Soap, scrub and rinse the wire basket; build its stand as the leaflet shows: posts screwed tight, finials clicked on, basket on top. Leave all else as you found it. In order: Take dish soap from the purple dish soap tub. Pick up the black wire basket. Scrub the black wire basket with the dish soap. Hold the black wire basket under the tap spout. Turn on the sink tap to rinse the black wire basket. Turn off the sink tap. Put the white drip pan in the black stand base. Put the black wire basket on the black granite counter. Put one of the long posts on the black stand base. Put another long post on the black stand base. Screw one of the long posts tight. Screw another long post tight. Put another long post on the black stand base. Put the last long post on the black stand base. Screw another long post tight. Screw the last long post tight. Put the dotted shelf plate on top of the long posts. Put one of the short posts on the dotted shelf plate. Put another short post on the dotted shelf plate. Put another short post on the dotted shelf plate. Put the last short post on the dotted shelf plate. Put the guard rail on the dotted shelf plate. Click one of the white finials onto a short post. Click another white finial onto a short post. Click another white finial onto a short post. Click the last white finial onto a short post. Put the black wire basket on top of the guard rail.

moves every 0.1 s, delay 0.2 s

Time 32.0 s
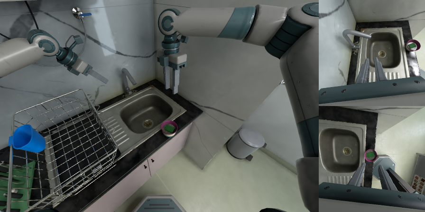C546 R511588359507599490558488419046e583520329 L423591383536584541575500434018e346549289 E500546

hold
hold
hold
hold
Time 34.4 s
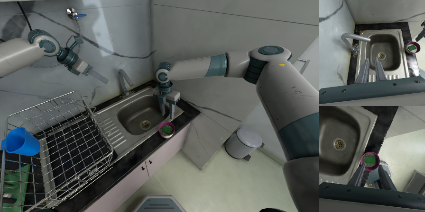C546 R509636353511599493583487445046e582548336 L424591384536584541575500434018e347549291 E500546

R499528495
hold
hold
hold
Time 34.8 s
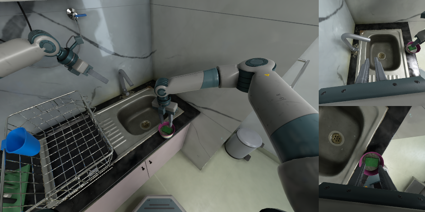C546 R508648351511599494588488454046e580554337 L424591384536584541575500434018e347549291 E500546

hold
R501512499500498500500
R501524499500496500500
R501533499
R501532499
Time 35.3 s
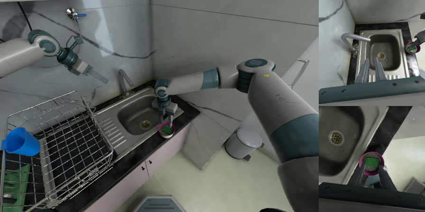C546 R508650351511599494588488454046e580557337 L424591384536584541575500434018e347549291 E500546

R501528499
R501524499
R501516499
hold
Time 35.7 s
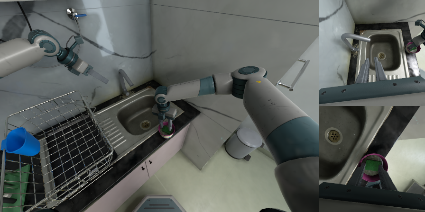C546 R508660351511599494589488457046e578564337 L424591384536584541575500434018e347549291 E500546

R502504499
hold
hold
R502504499500500499490
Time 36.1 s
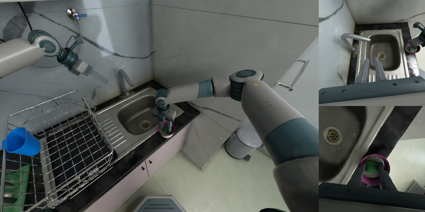C546 R508663352510599495589488457046e578565337 L424591384536584541575500434018e347549291 E500546

R502504499500500499490
R502504499500500499490
R502503499500500500490
R502503499500500500490
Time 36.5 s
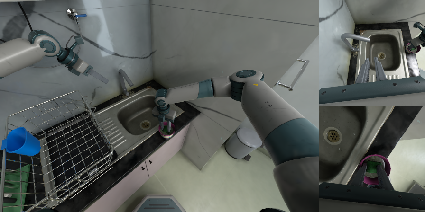C546 R508663352511599495589488457028e578565337 L424591384536584541575500434018e347549291 E500546

R502503498500500500490
R501503499500500500490
R501503499500500500491
R501503499500500500495
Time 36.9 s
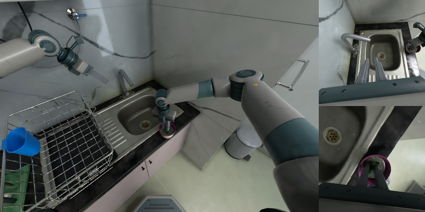C546 R508663352511599495589488457010e578565337 L424591384536584541575500434018e347549291 E500546

hold
hold
hold
hold
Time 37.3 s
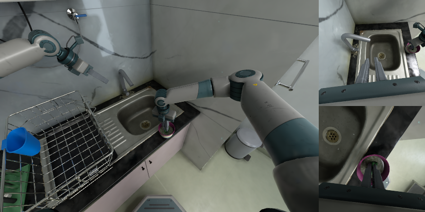C546 R508663352512599495589487457005e578565337 L424591384536584541575500434018e347549291 E500546

R501503499500500501490
hold
hold
hold
hold
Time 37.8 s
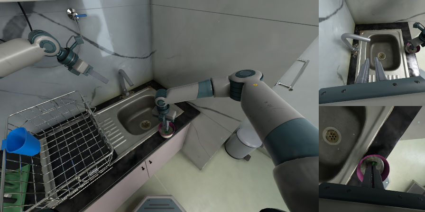C546 R508663352512599495589487457003e578565337 L424591384536584541575500434018e347549291 E500546

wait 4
R501496498
R501484498e501488501
R500468499
R500453499
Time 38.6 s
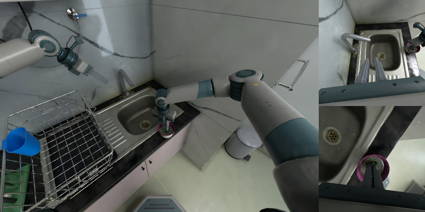C546 R508662351511599495589488457003e578564337 L424591384536584541575500434018e347549291 E500546

R501448498
R501454498
R501468498
R501482499
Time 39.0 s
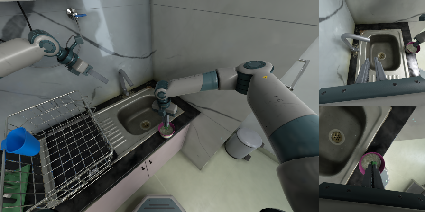C546 R508647351511599495590488457003e581554337 L424591384536584541575500434018e347549291 E500546

hold
hold
hold
R495502507504496501500 L502508508
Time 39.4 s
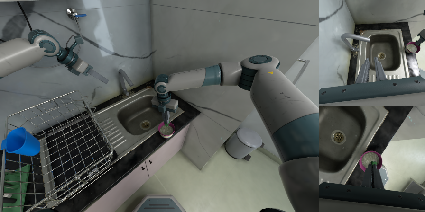C546 R508642351511599495589488457003e581552337 L424591384536584541575500434018e347549291 E500546

R487505515508491501500e486500503 L502519519501500500500
R479508524512486502500e480500504 L503533532501500499500
R473509530515484503500 L502541540
R471509534517482503500 L502545545502500499500
R470509534517482504500 L503546546502500499500
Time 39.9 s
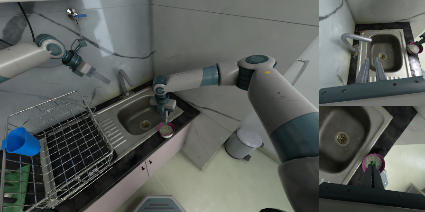C546 R504644357510599504594492465003e576551338 L424598391537583541575500434018e350553296 E500546

R470509533517481504500 L504546546503500499500
R469508533517481504500 L504546546
R469508533518481504500e483509502 L504546546503499499500e531525530
R468507534518481503500 L503547547e535525531
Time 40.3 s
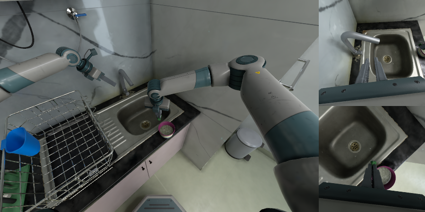C546 R494647368503597524599500485003e570553339 L425613406538582542575499433018e358561305 E500546

R468508533518481503500 L503547547502499499500e539526531
R468507533517481504500 L503547546502499499500e544528533
R468508532517481504500 L505545544
R469507532517481504500 L506542540503500500500
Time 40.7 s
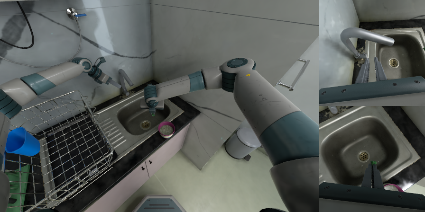C546 R483650379493591542600504507003e565556339 L426629422539581543575499433018e370569314 E500546

R468507532518481504500 L509537532
R467508532518481504500e487521499 L510532524502499500500
R465512533518481504500e483526498 L512526518
R463518536517482504500e480533496 L511522513
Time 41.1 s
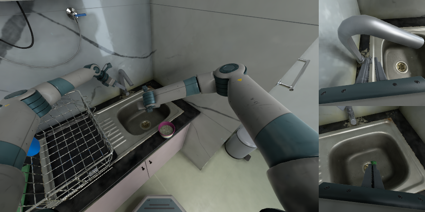C546 R472653390480581555596505529003e561562339 L427643435540580544574500433018e384577322 E500546

R463530536514485503500 L508514507
R465541537510489502500 L505506503
R468550534
R472554532504497501500e445550480
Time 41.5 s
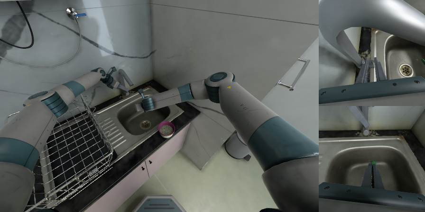C546 R460660402465570563588501547003e553574337 L430650439540580545575500434018e391580325 E500546

R477548526
R483539520
R491523512
hold
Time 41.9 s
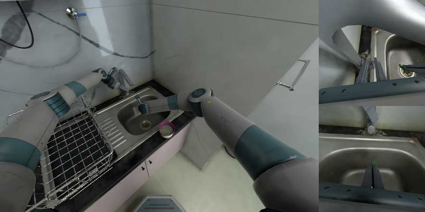C546 R451677413462567564586500551003e537588331 L431650439540580545575500434018e392580325 E500546

R501502501
hold
hold
hold
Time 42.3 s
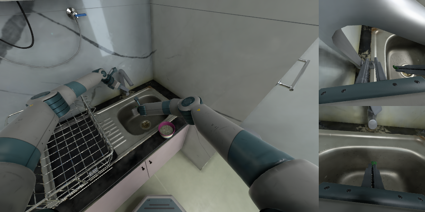C546 R449682416462567564586500551003e533591329 L431650440540580545575500434018e392580325 E500546

hold
hold
R501498497
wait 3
L501498498500500500482
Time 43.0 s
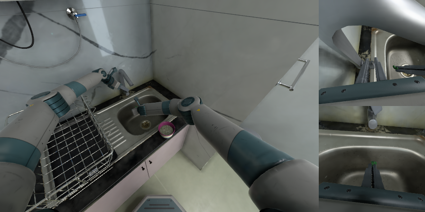C546 R449682415462567564586500551003e533591329 L431650440540580545575500434018e392580325 E500546

hold
R502499498
hold
hold
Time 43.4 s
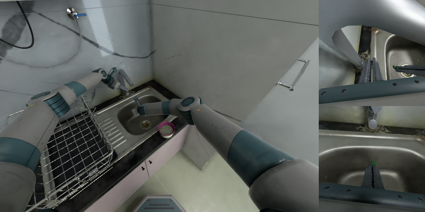C546 R449682415462567564586500551003e533591329 L431650439540580545575500434007e392580325 E500546

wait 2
L504498501503500498500
L508498504505500496500
L511499507508500494500
L514501510509500493500
L516502512509500493500
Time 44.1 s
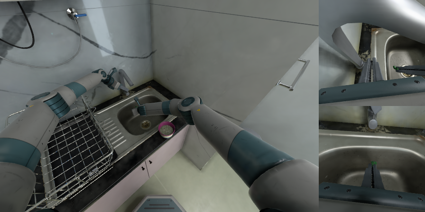C546 R449682416462567564586500551003e533591330 L431650440542577548575500434007e391582325 E500546

L517504513507500493500
R502500500 L514504509504501494500
L510503506
hold
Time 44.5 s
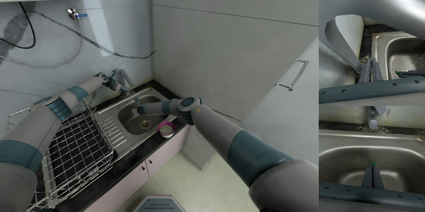C546 R449682416462567564586500551003e533591330 L435651444546571554575502433007e392586325 E500546

hold
hold
hold
hold
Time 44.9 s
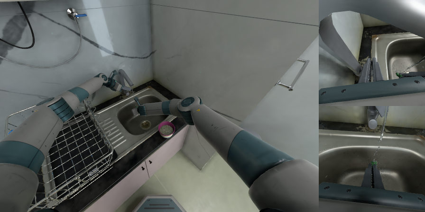C546 R449682416462567564586500551003e533591330 L435651444547570554574502433007e393587325 E500546

hold
hold
hold
hold
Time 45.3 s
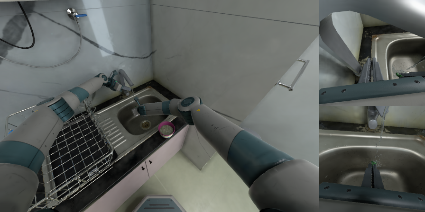C546 R449682416462567564586500551003e533591330 L435651444547570554574502433007e393587325 E500546

hold
hold
hold
hold
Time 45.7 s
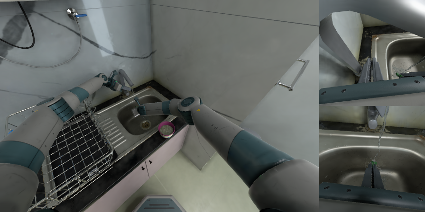C546 R449682416462567564586500551003e533591330 L435651444547570554574502433007e393587325 E500546

hold
hold
hold
hold
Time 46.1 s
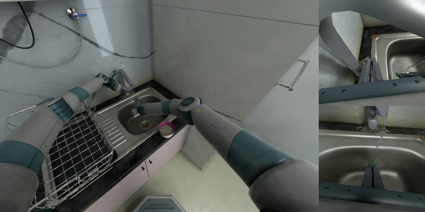C546 R449682416462567564586500551003e533591330 L435651444547570554574502433007e393587325 E500546

hold
hold
L504500500
L501499498498499499500
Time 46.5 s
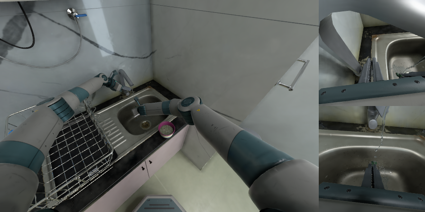C546 R449682416462567564586500551003e533591330 L435651444547570554574502433007e393587325 E500546

L498497495496499501500
L495495492493499503500
L491495489491498505500
L489494486490498506500
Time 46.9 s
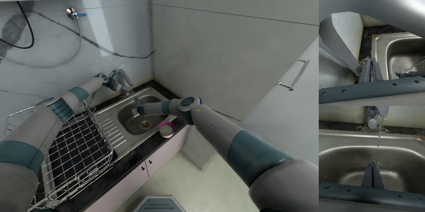C546 R449682415462567564586500551003e533591329 L435651443546572553574502433007e392586324 E500546

R501497497500500500500 L486494484491498506500
L485495483491499505500
R501498497 L485497484492499503500
L488498486
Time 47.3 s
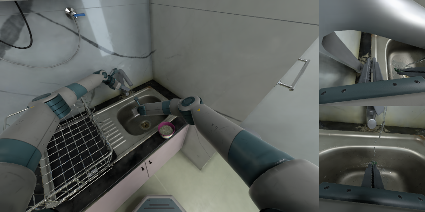C546 R448682415462567564586500551003e533591329 L432651440540578548575502433007e391581324 E500546

hold
hold
hold
hold
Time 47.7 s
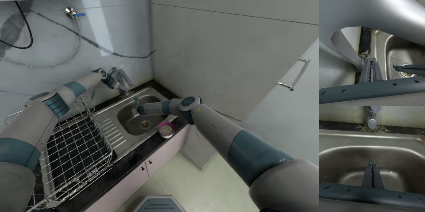C546 R448682415462567564586500551003e533591328 L430650439540580545575500434007e390580324 E500546

L493499491498500502500
hold
hold
hold
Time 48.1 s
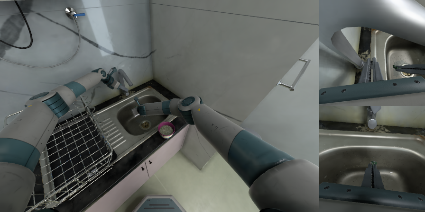C546 R448682415462567564586500551003e533591328 L430650439540580545575500434007e390580324 E500546

hold
hold
hold
hold
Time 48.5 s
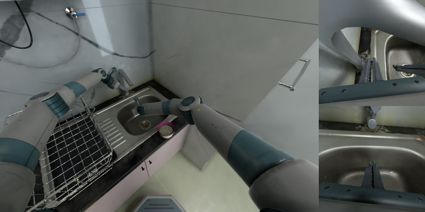C546 R448682415462567564586500551003e533591328 L430650438540580545575500434007e390580324 E500546

hold
hold
hold
hold
